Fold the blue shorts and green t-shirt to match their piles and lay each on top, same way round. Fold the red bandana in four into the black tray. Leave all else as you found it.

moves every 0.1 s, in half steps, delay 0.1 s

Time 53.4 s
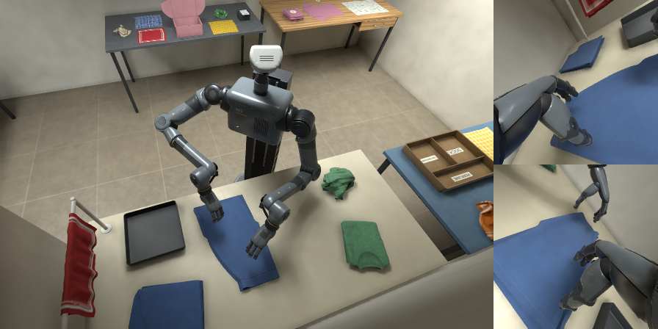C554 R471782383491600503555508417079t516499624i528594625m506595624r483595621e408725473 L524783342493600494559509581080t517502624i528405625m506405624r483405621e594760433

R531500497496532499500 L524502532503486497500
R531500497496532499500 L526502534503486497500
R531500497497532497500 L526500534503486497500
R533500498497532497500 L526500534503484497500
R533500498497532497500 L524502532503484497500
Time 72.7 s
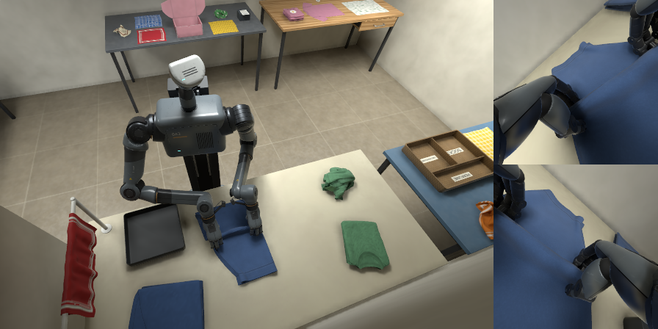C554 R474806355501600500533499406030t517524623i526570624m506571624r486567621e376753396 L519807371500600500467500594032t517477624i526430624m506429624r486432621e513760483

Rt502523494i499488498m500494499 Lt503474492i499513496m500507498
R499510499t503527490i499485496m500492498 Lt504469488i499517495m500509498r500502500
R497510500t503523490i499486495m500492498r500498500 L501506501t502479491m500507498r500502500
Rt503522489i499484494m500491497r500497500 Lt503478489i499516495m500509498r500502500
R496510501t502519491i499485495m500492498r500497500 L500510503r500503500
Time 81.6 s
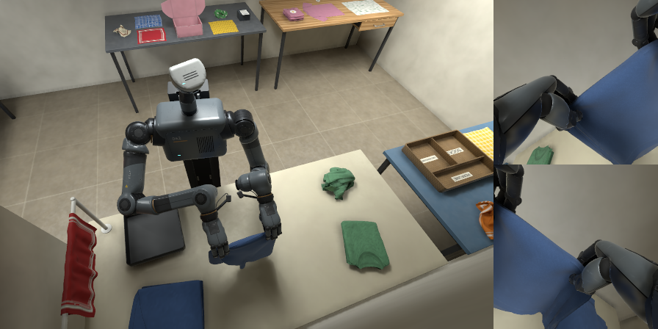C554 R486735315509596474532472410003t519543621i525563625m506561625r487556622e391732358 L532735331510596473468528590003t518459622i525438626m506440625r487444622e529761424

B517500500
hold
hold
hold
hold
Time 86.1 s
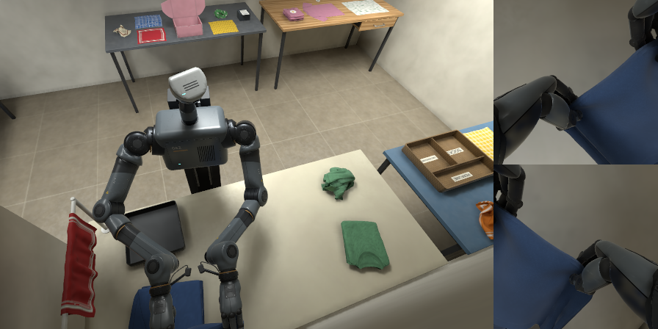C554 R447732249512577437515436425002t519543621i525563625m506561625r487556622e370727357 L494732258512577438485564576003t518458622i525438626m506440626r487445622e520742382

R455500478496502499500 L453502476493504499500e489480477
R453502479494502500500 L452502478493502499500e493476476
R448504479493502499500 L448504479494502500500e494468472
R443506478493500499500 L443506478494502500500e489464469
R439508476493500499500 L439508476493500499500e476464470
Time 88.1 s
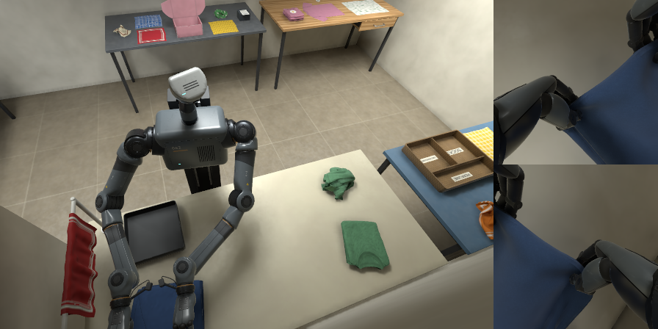C554 R410755245512570429512428431002t519543621i525563625m506562626r487556622e361743377 L457755254512570429488572569003t518458622i525438626m506440626r487445622e504738376

R493546547 L493546547503500500500
R492546545503500500500 L493548547
R493546544 L493546544501500501500
R495542542501500501500 L493542541504500501500
R495540540504500501500 L493540538e509518520
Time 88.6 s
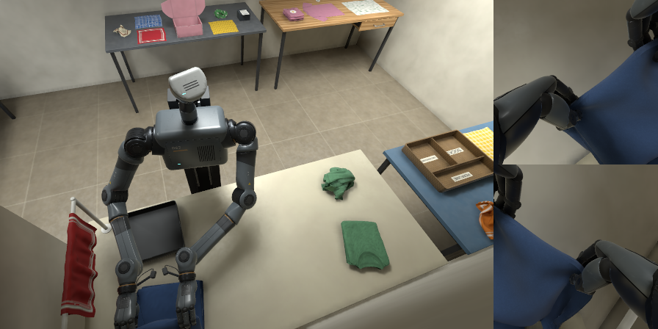C554 R408768258512571431512430430002t519543621i525563625m506562626r487556622e361751389 L455768266512572431488570570003t518458622i525438626m506440626r487445622e507746384

R495538537 L495538537503500500500e509516517
R495538537503500500500 L495538537504500501500e506518520
R493538538504500501500 L493538538504500501500e503518523
R493536538504500501500e495508534 L495536540504500501500e503518523
R493536538503500500500 L495536540504500501500e503518523
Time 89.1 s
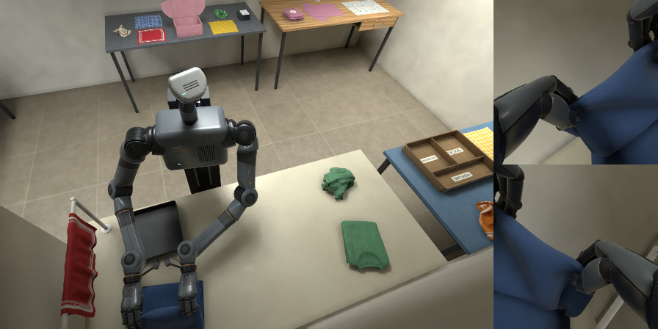C554 R406779269511574434513433427002t518543621i525563625m506561626r487556622e360755399 L453779277511574434487567573003t518458622i525438626m506440626r487445622e509751390

R493538538504500501500 L492536540504500501500e503516523
R495536540506500500500 L493536541504500499500e502516521
R495534542 L493536541504500499500e503516523
R492534542503500500500 L493534541504500501500
R492534542504500501500 L495532542504500501500
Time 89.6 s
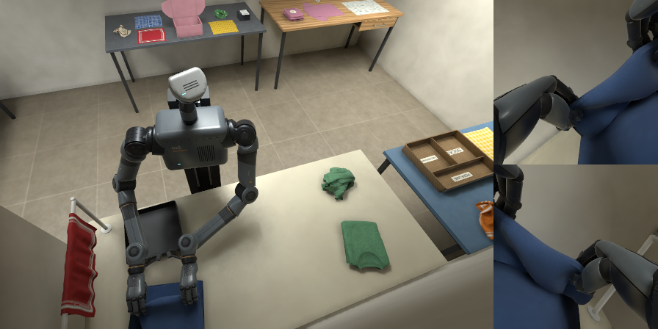C554 R404789280511577437513436425002t518543621i525563625m506561625r487556622e363759411 L451789288511577437487564576003t518458622i525438626m506440626r487445622e510755396

R493530541504500501500 L495530542504500501500
R496522533 L496522533
R497514523503500500500 L497516523503500500500
R499508513 L497508511
L497502503
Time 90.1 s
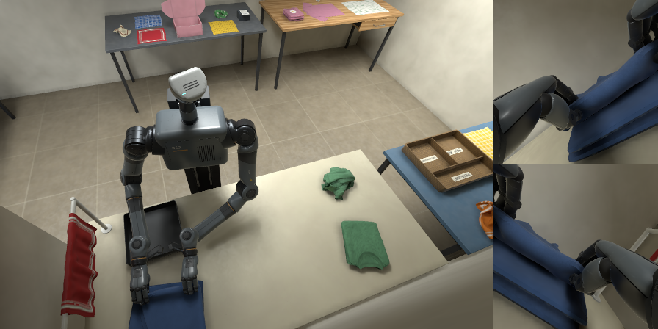C554 R403796289510579439513438422002t518543621i525563625m506561625r487556622e365760419 L450796297510579439487562578003t518458622i525438626m506440626r487445622e510758401

L499500501
hold
hold
R499500504
R499500507 L499500504
R497500511 L499500507500498500500
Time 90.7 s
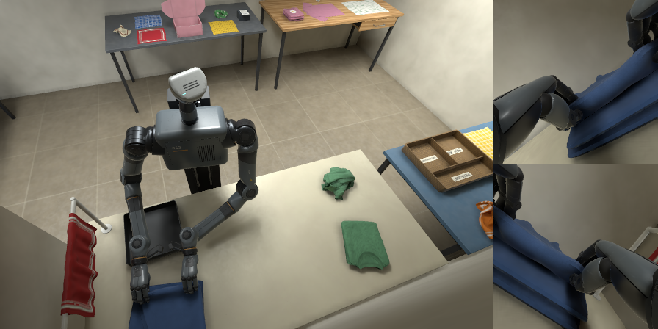C554 R403796289510579439513438422002t518543621i525563625m506561625r487556622e365760419 L450796297510579439487562578003t518458622i525438626m506440626r487445622e510758401

R497500514 L497500509
R497500517 L497500509
R496500516500498500500 L497502509
R497500511 L499502507
R499502510 L499500504
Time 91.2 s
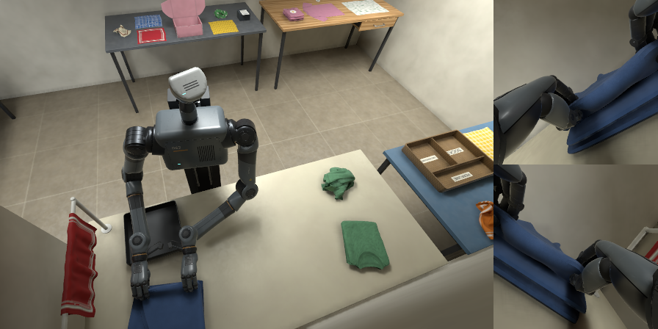C554 R402796293511579439514438422002t518543621i525563625m506561625r487556622e366760423 L449797299511579439486562577003t518458622i525438626m506440626r487445622e510758402

L500500503
hold
hold
hold
hold
R500494503t503526485i498477490m500489494r500500499 L500496503t504471485i498524490m500511494r500501500
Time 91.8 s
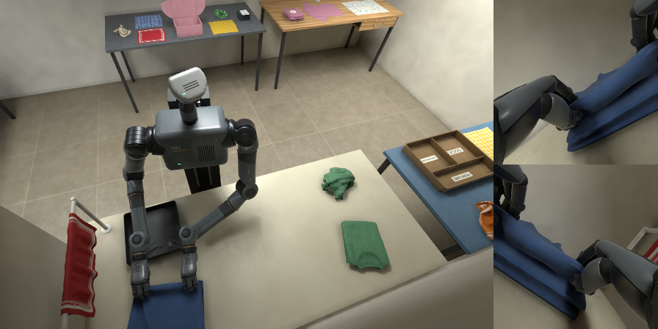C554 R402797294511579439514438422002t518543621i525563625m506561625r487556622e367760424 L449797300511579439486562578003t518458622i525438626m506440626r487445622e510758402

R499488507500502500500t500507496i499491496m500499497r499509500 L499490504501500499500t501491495i499509495m500500497r499491500
R496486513t499482502i501508499m500512499r499514500 L497486511503500500500t499516502i501491499m500487499r499485500
R496488518503500500500t498473503i501515500m500515500r499516499 L496486518504500501500t499525502i501485499m500485499r498482499
R496490524506500500500t499471502i502517500m500516500r499513499 L497490523506500500500t499528502i502483500m500484500r499488499
R497496525509500503500i501511500m500508500r499510499 L496494524507500501500t499520500i501489500m500492500r499491499
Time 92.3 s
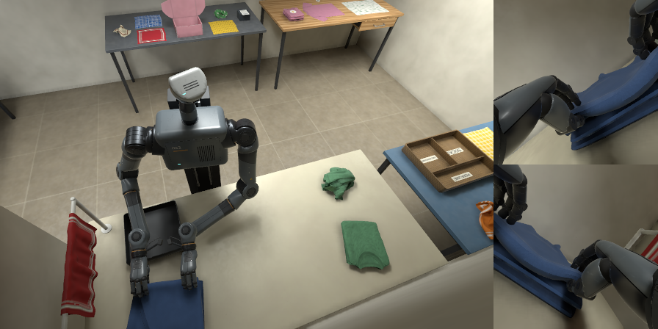C554 R401794297510580441513440421038t517520624i526575625m506576625r485573621e357756425 L448794303511581442486559580038t517479624i526425625m506425624r485427621e511759405

R496498524510500501500t500494500i500503500m500502500r500505500 L496496524509500503500t500506500i500497500
R496498524510500501500t500501500i500499500e455466495 L496496524510500501500t500499500e506504508
R497498525509500503500e459466496 L496496524508500500500m500501500
R496496527509500503500e463468497 L496494524508500500500i500501500
R494494525510500501500e467470499 L496494524510500501500
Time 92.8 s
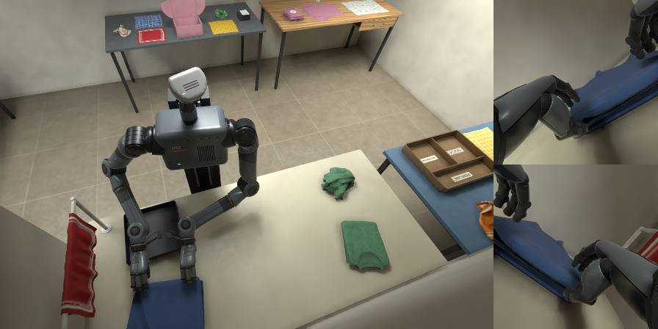C554 R400793305509585448514447416046t517515623i526578625m506578625r485578621e346747424 L447793310509585449486552584046t517484624i526422625m506422624r485423621e512761408

R494494523510500501500 L497492523509500503500
R497492520510500501500 L497492520509500503500
R497490517509500503500 L499490516508500500500
R497488514509500503500 L497486514508500500500
R497486514507500501500 L497486514507500501500
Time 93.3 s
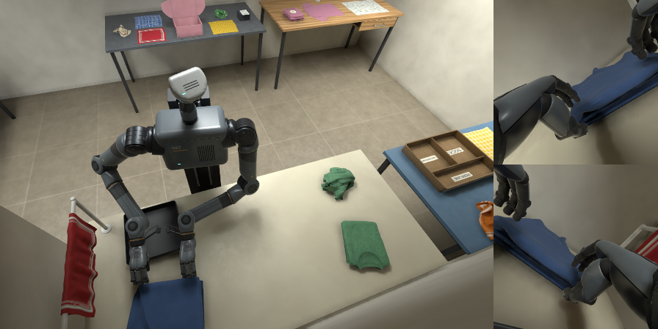C554 R399791310507589456515455412046t517516623i526578625m506578625r485578621e338739422 L446791316508590456485545588045t517484624i526422625m506422624r485423621e512762411

R499480513507500501500 L499482513507500501500
R499478513507500501500 L497478511507500501500
R499476510507500501500 L499476510507500501500
R497476509507500501500 L500474508507500501500
R499474507509500503500 L499472507507500501500
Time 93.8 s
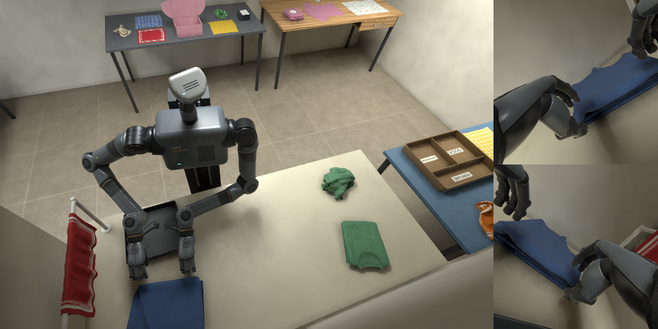C554 R398785313506592461516461409046t517516623i526578625m506578625r485578621e333731420 L446785319506592462485538591045t517484624i526422625m506423624r485423621e511762412

R499472507509500503500 L497472506507500501500
R499476504506500500500 L499476504506498500500
R501484501503500500500e489476486 L501482501
R501492501e493484487 L500492500503500500500
R500496500501500501500e499496496 L500498500
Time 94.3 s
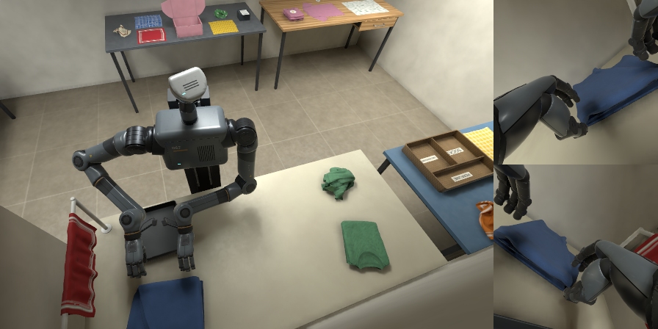C554 R398779315506594466516465408046t517516623i526578625m506578625r485578621e329724416 L445779320506594467484534593045t517484624i526422625m506423624r485423621e509762412

hold
R500500500
R500500500 L500498500
R500490500e500490500 L500490500e503490497
R500476500e500474500 L500476500e503474497
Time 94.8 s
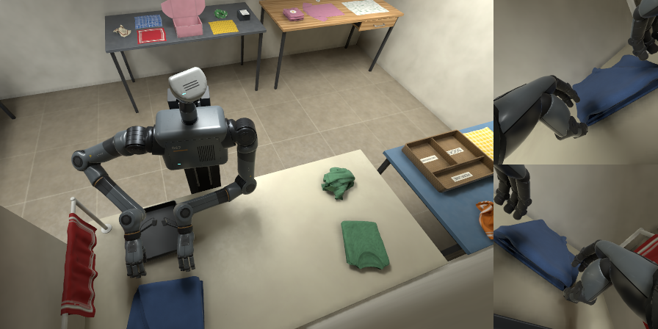C554 R398778315505594466516466407046t517516623i526578625m506578625r485578621e329723416 L445778320506594467484533593045t517484624i526422625m506423624r485423621e509762411

R500462500e500462500 L500462500e501462499
R501450501e497454500 L500450500e499458499
R501450501e497452500 L500450500e499458499
R500454500e499456499 L500454500e500458500
R500458500e500458500 L500458500e500460500
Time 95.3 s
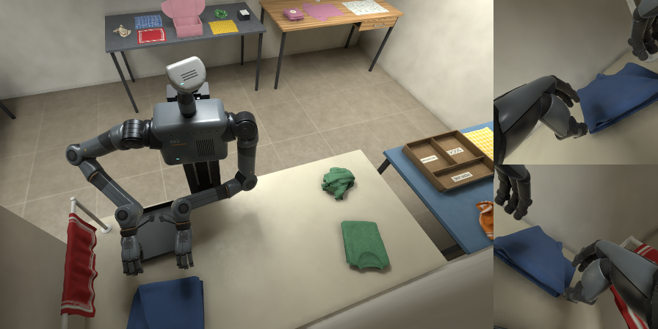C554 R398766315505594466516466407046t517516623i526578625m506578625r485578621e329711416 L445766320506594467484534593045t517484624i526422625m506423624r485423621e509750411

R500460500e500460500 L500460500e500460500
R500470500e503466503 L500468500e501460501
R500484500e503480503 L500484500e503470503
hold
hold
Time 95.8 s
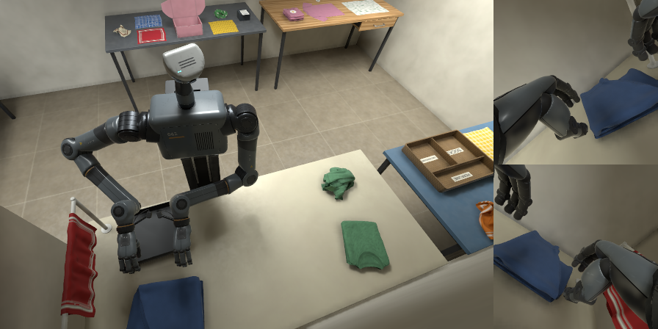C554 R398759315505594466516466407046t517516623i526578625m506578625r485578621e329704416 L445759320506594467484534593045t517484624i526422625m506423624r485423621e509742411

hold
hold
R513498504503500500500t500499500i500501500m500501500r500502500 L520498506503502500500t500501500i500499500m500499500r500498500e524498498
R527498510507500501500t500493500i501507500m500507500r499507500 L541496512507504501500t500507500i501493500m500493500r499493500e542498505
R543496514511500503500t500488500i501512500m500512500r499512500 L561498515510506501500t500512500i501488500m500488500r499488500e551500520
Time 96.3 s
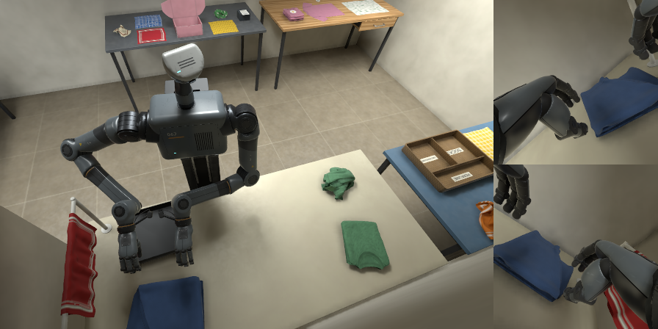C554 R401759316505595469516468407048t517514623i526579625m506579625r484580621e329704414 L449759321505595469485531594048t517485624i526421625m506421624r484420621e514742412

R554494517514500503500m500511500 L575498518513506501500m500489500e555500529
R557494517516500501500 L581498521516508501500e557496534
R554496517516500501500 L578498521516508501500e555492532
R552496518514500503500r500501500 L575498521516508501500r500499500
R552496518514500503500 L578498521516508501500
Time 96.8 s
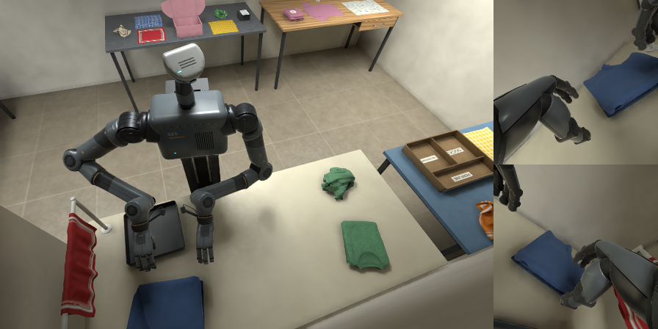C554 R416759321503598482516482403069t517504623i527590625m506590625r484590621e334711404 L471759327502598482492518598069t517496624i527411625m506410624r484410621e530741421

R555496518514498503500 L579496519514506500500
R555496518516498504500 L579498519514506500500
R554496517517500503500 L579498519516508501500
R552496515516500501500 L576498519516508501500
R541498512510500501500e531518466 L559498517511504500500e541476518
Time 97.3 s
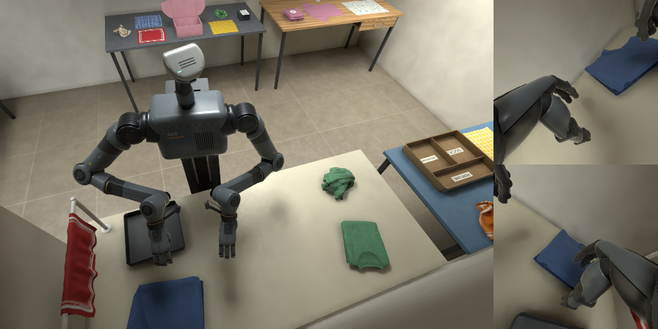C554 R431758326501600497517496402070t517503623i527590625m506590625r484590621e345720393 L492758334500600496499504600069t517496624i527411625m506410624r484410621e543735430

R527498510507500501500 L540498511507502499500e528482511
R513498504 L518498504504502499500
L504500501
R499500501
hold
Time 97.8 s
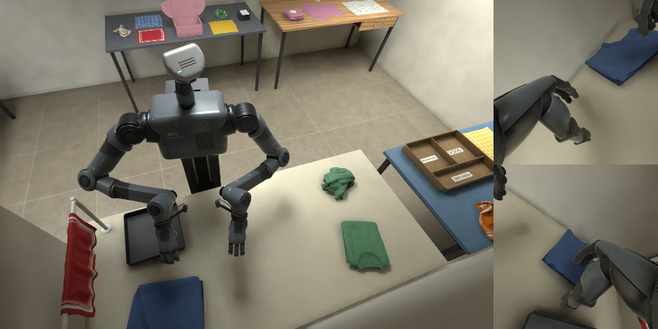C554 R434758327500600500517500401070t517503623i527590625m506590625r484590621e348721390 L498758335500600500501500600069t517496624i527411625m506410624r484410621e547733432

R500500500
B493500500
B479500500
B465500500
B454500501
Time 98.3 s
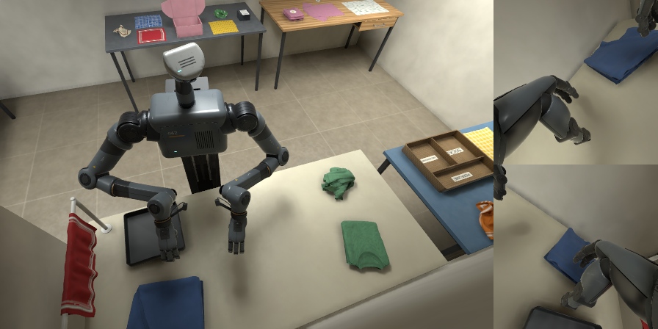C554 R433759334500600501517501401070t517503623i527590625m506590625r484590621e346721398 L496759342500600500501500600069t517496624i527411625m506410624r484410621e546733440

B446500501
B443500501
B443500500
B447500500
B455500500
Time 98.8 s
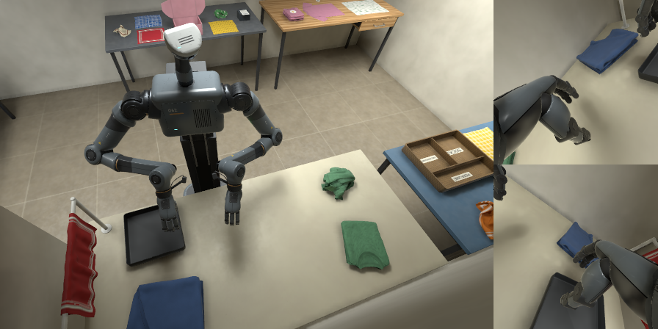C554 R428758366501600500517500401070t517503623i527590625m506590625r484590621e341721428 L491758374500600499501501600069t517496624i527411625m506410624r484410621e541733470

B467500501
B480500500
hold
hold
hold
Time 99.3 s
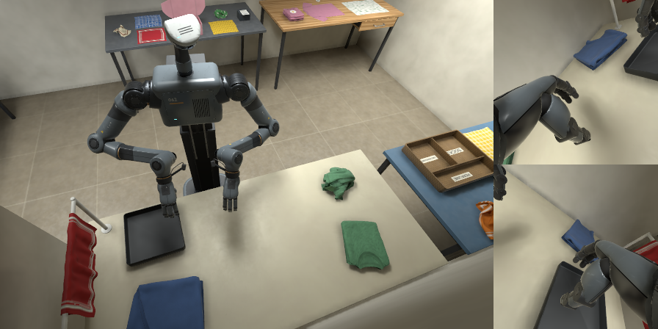C554 R427758375501600500517499401070t517503623i527590625m506590625r484590621e340721437 L490758383500600499501501600069t517496624i527411625m506410624r484410621e539733480

hold
hold
hold
B500500502
B500500507
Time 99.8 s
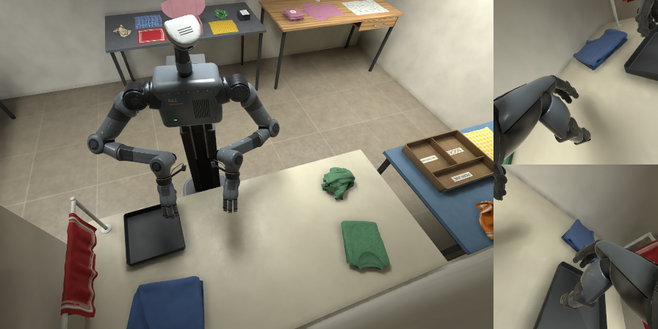C554 R427758375501600500517499401070t517503623i527590625m506590625r484590621e340721437 L490758383500600499501501600069t517496624i527411625m506410624r484410621e539733480

B500500515
B500500522
B500500527
L503500503 B500500532
B500500538
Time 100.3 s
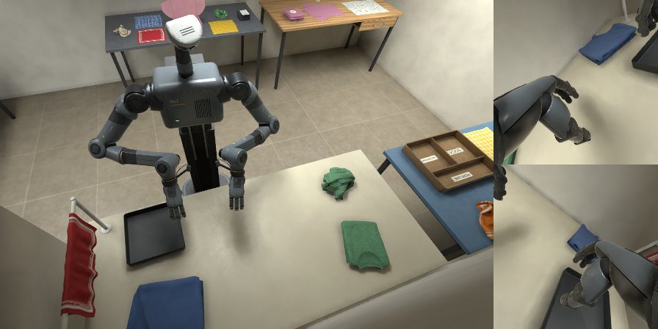C554 R437758375501600500525500403070t517503623i527590625m506590625r484590621e345721429 L499758388500600500492500600069t517496624i527411625m506410624r484410621e540733488

R501500499 B500500543
B500500548
B500500553
R501500501 B500500558
B500500562
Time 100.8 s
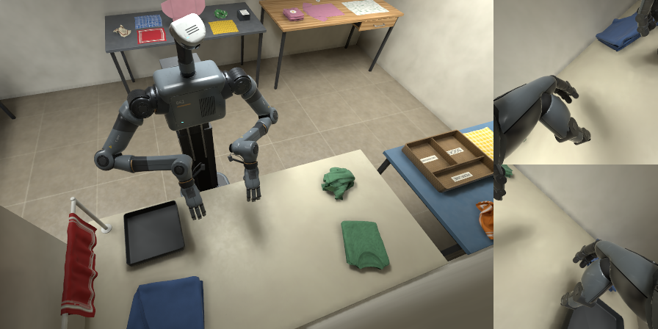C554 R460758376501600500543500410070t517503623i527590625m506590625r484590621e359721412 L518758401500600500473500596069t517496624i527411625m506410624r484410621e539733508

L501500501 B500500566
B500500570
B500500573
B500500576
R501500501 B500500579
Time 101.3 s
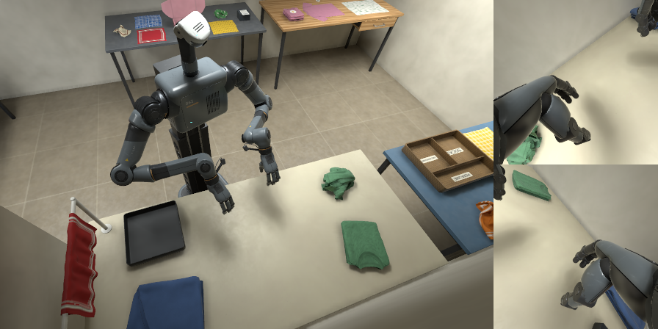C554 R490758386501600500566500425070t517503623i527590625m506590625r484590621e383721393 L540758426500600500448500586069t517496624i527411625m506410624r484410621e531733534

B500500581
B500500583
B500500584
B500500584
R499498501 B500500585
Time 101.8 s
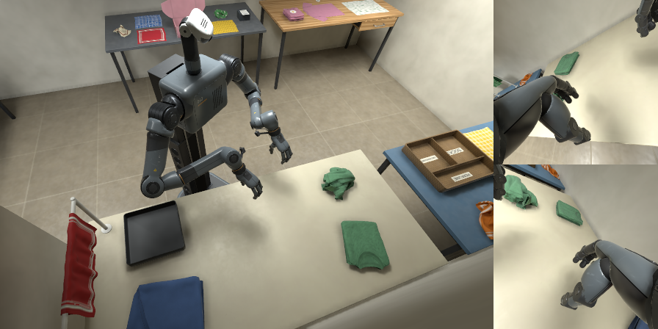C554 R521758407500600500586500449070t517503623i527590625m506590625r484590621e417721381 L556758460500600500424500565069t517496624i527411625m506410624r484410621e514733561

B500500584
B500500584
R500500500 B500500582
B500500581
B500500579
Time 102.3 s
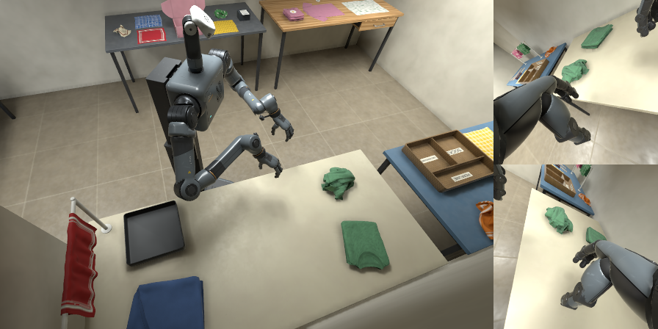C554 R544758437500600500598500479070t517503623i527590625m506590625r484590621e454721379 L560758498500600500408500538069t517496624i527411625m506410624r484410621e489733580

B500500576
B500500573
B500500570
B500500567
B500500562
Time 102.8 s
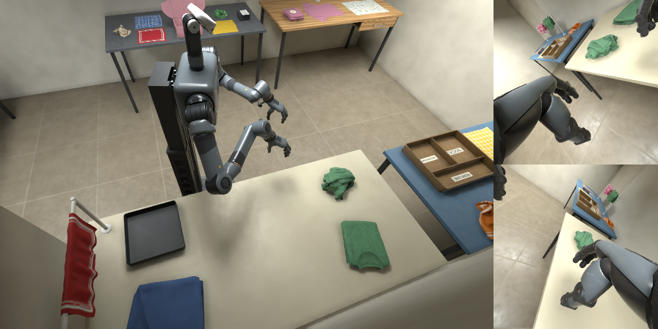C554 R555758468500600500600500507070t517503623i527590625m506590625r484590621e484721388 L554758531500600500401500511069t517496624i527411625m506410624r484410621e463733591

B500500557
R499500499 B500500552
B500500548
B500500543
B500500537
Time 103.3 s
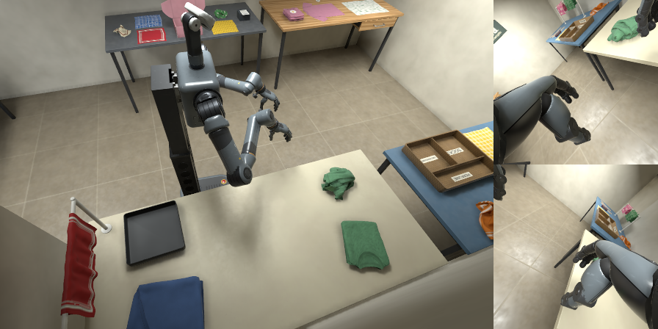C554 R558758491500600501597500526070t517503623i527590625m506590625r484590621e504721398 L544758553500600500400500492069t517496624i527411625m506410624r484410621e443733593

L501498499 B500500531
R500500497 B500500525
L500500497 B500500519
B500500513
B500500507
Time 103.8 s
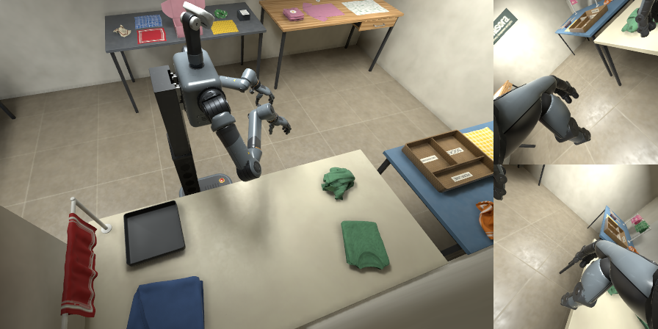C554 R557758501500600501594500535070t517503623i527590625m506590625r484590621e512721404 L538758562500600500402500483069t517496624i527411625m506410624r484410621e434733593

hold
R501500499
hold
hold
hold
B501500500
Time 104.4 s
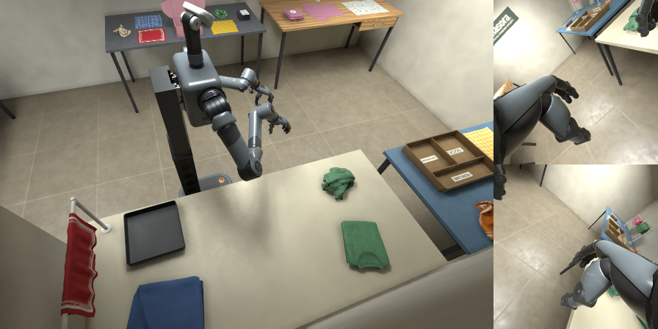C554 R557758501500600501594500535070t517503623i527590625m506590625r484590621e512721404 L538758562500600500402500482069t517496624i527411625m506410624r484410621e434733593

B507500500
B515500500
B523500500
B530500500
B537500500
